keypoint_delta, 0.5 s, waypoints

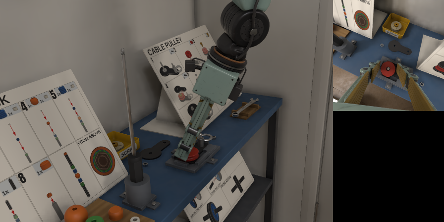R 25 441 841, -40 91 13, 30 0 95, 64. Camera 495, -3 38 92, 100 7 0

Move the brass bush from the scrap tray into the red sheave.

R442459525498497505492500491
